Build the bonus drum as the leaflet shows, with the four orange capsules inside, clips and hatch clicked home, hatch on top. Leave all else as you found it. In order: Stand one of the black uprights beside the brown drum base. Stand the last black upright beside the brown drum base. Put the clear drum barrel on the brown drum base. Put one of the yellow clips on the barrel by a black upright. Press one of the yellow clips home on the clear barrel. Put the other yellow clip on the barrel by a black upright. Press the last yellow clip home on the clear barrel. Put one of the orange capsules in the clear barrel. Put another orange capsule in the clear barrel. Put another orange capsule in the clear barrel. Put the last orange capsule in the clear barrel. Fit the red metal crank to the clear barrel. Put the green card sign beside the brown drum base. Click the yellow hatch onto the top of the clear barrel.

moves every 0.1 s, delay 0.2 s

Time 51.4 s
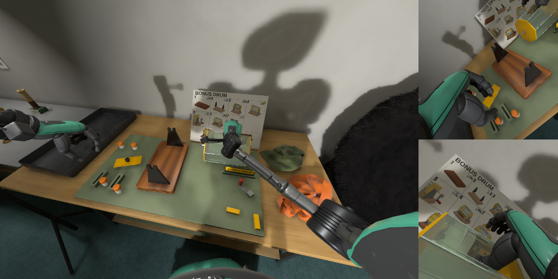C542 R526611384511582556515443581062t515508624i521586626m504586625r488586622l472588609e576593276 L408578326500600499463500407031t515476624i524431625m507430626r490460566l478461559e393583240 E491540

hold
R499501498
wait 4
Rt500505500i500496500m500495500r500495500l500495500
hold
Rt500505500i500496500m500495500r500495500l500496500
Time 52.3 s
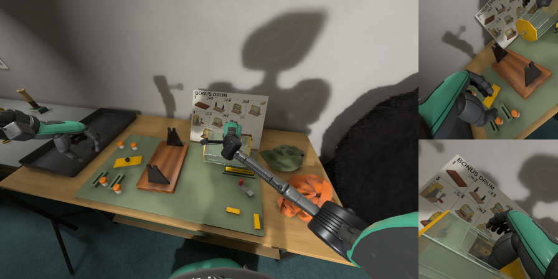C542 R525612383510583556514444581062t515508624i521586626m504586625r488586622l472588609e577593275 L408578326500600499463500407031t515476624i524431625m507430626r490460566l478461559e393583240 E491540

Rt500504500i500496500m500495500r500495500l500496500
Rt500504500i500495500m500495500r500495500l500496500
Rt500504500i500495500m500495500r500495500l500496500
Rt500504500i500495500m500495500r500495500l500496500
Rt500504500i500494500m500495500r500495500l500496500
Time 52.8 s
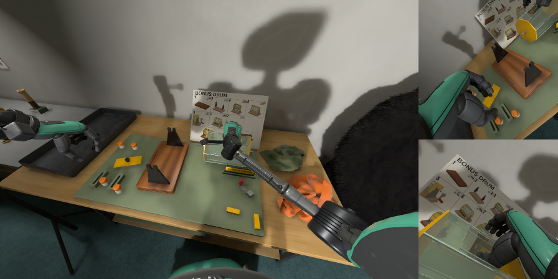C542 R525612383510583555514444581048t515516624i521579626m504578625r488578622l473580609e577593275 L408578326500600499463500407031t515476624i524431625m507430626r490460566l478461559e393583240 E491540

Rt500504500i500494500m500495500r500495500l500496500
Rt500504500i500494500m500495500r500495500l500496500
Rt500504500i500494500m500495500r500495500l500496500
Rt500504500i500494500m500495500r500495500l500495500
Rt499504500i500494500m500495500r500495500l500495500
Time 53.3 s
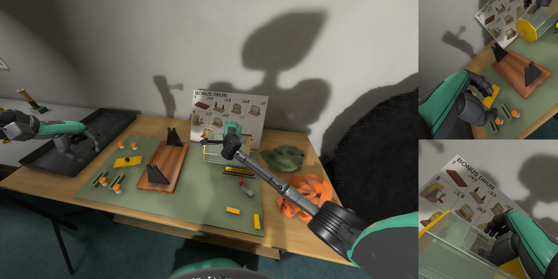C542 R525612383510583556514444581033t515522625i521570626m504570625r488570622l472574609e577593275 L408578326500600499463500407031t515476624i524431625m507430626r490460566l478461559e393583240 E491540

Rt499505500i500494500m500495500r500495500l500495500
Rt500505500i500493500m500495500r500495500l500495500
Rt500505500i500493500m500495500r500495500l500495500
Rt500505500i500493500m500495500r500495500l500494500
Rt500505500i500498499m500495500r500495500l500494500
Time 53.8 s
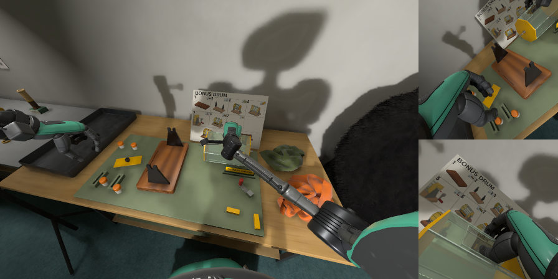C542 R525612383510583556514444581019t515529625i521562626m504563625r488563622l472567609e577593275 L408578326500600499463500407031t515476624i524431625m507430626r490460566l478461559e393583240 E491540

Rt500505500m500499500r500495500l500494500
Rt500505500m500500499r500497500l500494500
Rt500505500r500500499l501494500
Rt500505500r500500499
Rt500503500r500498499l500499500
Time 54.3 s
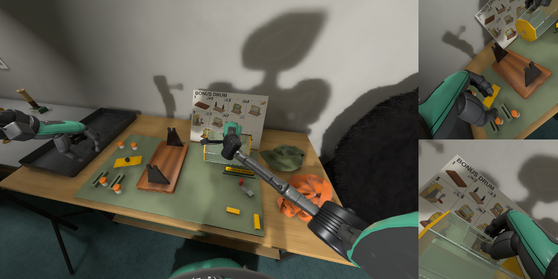C542 R525612383510582556514443581007t515537625i521559626m504559626r487557623l472557609e577593275 L408578326500600499463500407031t515476624i524431625m507430626r490460566l478461559e393583240 E491540

Rt501515494i499490497m500495498r500497499
Rt504529484i499482493m500491496r501495498l500500499
Rt506537475i499476488m501488494r501493497l501499499
Rt505535477i499477489l501498499
Rt505535478i499477489m501488495
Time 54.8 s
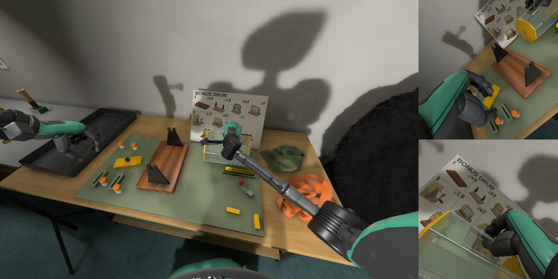C542 R525612383510582556514443581000t516545623i521557625m504558625r487557622l472555609e577593275 L408578326500600499463500407031t515476624i524431625m507430626r490460566l478461559e393583240 E491540

hold
R500494499
R500484499
R496469498500498501500
R488455497501493500500
R479455494500488500500t505536477i500476488r500498500
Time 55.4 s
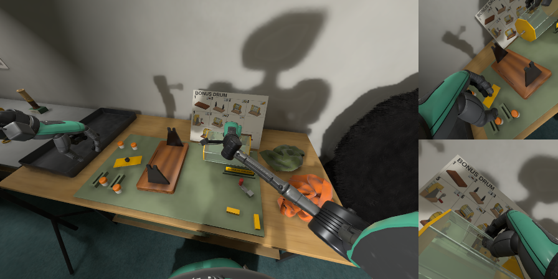C542 R525611383510582556514443581000t516544623i520557625m505556625r488555621l473553609e577593275 L408578326500600499463500407031t515476624i524431625m507430626r490460566l478461559e393583239 E491540

R473466492500484500500e507489510
R469478491500481500500e508490508
R467484491500480500500e507491508
R467486491500480500500e506491509
R467486491501480500500e505490510
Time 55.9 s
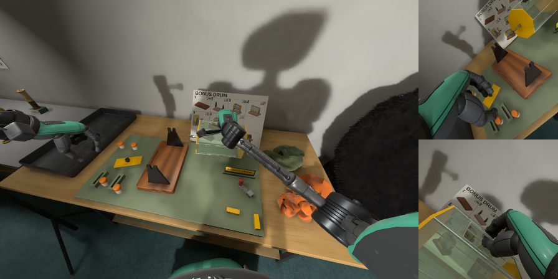C542 R514594381498582558495442581000t516544623i520557625m505556625r488553621l473553609e580589279 L408578326500600499463500407031t515476624i524431625m507430626r490460566l478461559e393583240 E491540

R467486491501480500500e504488511
R467486491500480500500e503486513
R467486492500480500500e501485516
R467486492500480500500e500483517
R467487492500480500500e499481519
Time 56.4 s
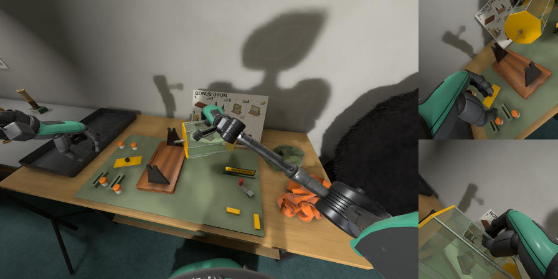C542 R496588376479581555467441574000t516544623i520557625m505556625r488553621l473553609e582584284 L408579326500600499463500407031t515476624i524431625m507430626r490460566l478461559e393583240 E491540

R467486492501480499500t504536478r500497499e498478520
R467487492500480499500e496476522
R467485492500480500500e494472523
R466485492500480500500e492468523
R466485492501480499500
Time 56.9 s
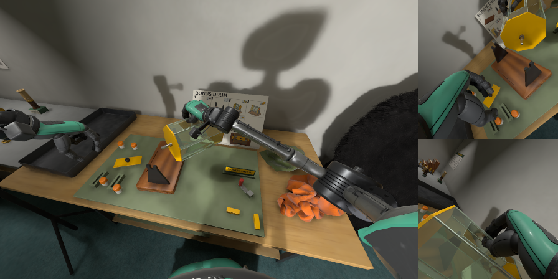C542 R477582372462580546442441556000t516544623i520557625m505555624r487553621l473553609e581574293 L408578326500600499463500407031t515476624i524431625m507430626r490460566l478461559e393583240 E491540

R467486492500480499500
R467487493500480500500
R467486494500480500500
R467486494501480500500
R467487493501481500500
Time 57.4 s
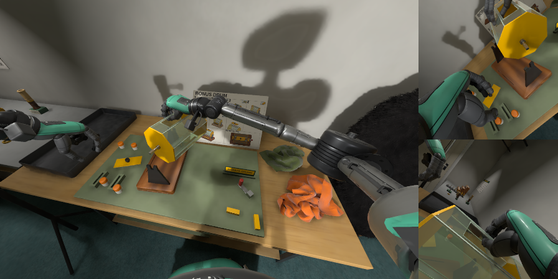C542 R459577368449580530426441532000t516544623i520557625m505555624r487553621l473553609e574558305 L408579326500600499463500407031t515476624i524431625m507430626r490460566l478461559e393583240 E491540

R468489493501481500500
R473490493501484499500
R480493494501488499500t503535478
R489495497501493499500
R496496498
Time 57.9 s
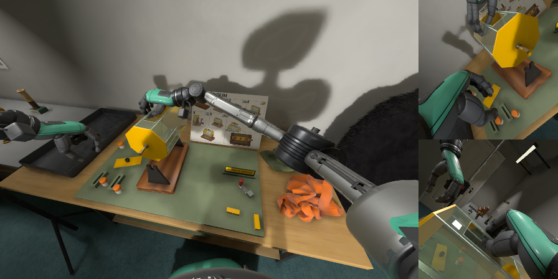C542 R442572365441580513420440505000t516544623i520557625m505555624r487552621l473553609e554558308 L408579326500600499463500407031t515476624i524431625m507430626r490460566l478461559e393583239 E491540

hold
hold
hold
hold
hold
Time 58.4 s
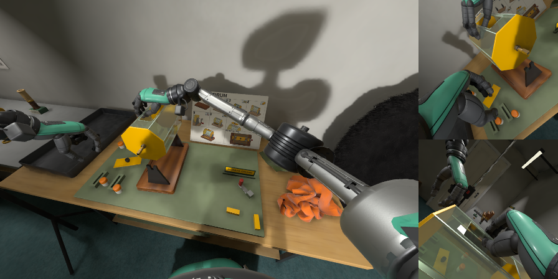C542 R439571364441580510420441499000t516544623i520557625m505555624r487552621l473553609e549558308 L408579326500600499463500407031t515476624i524431625m507430626r490460566l478461559e393583239 E491540

R501499499
hold
hold
R501497499
hold
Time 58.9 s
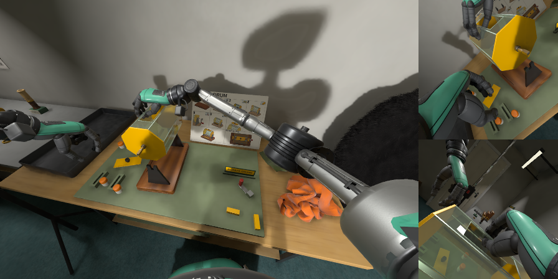C542 R439572364441580510420441499000t516544623i520557625m505555624r487552621l473553609e549558308 L408579326500600499463500407031t515476624i524431625m507430626r490460566l478461559e393583239 E491540

R501499499500499499500
R501506498501499497500t502535478
R501514497501499495500
R501520497501499495500
R501522498
R501524498e498509497
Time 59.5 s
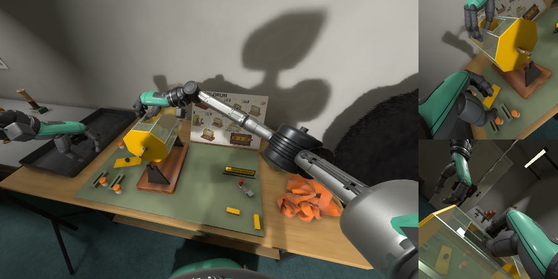C542 R439575364443582510418443498000t516544623i520557625m505555624r487552621l473553609e549558308 L408579326500600499463500407031t515476624i524431625m507430626r490460566l478461559e393583239 E491540

R501524499e498509497
R500522499e497508497
R500518499e496507497
R501510499e498503498
R501504499e499500499
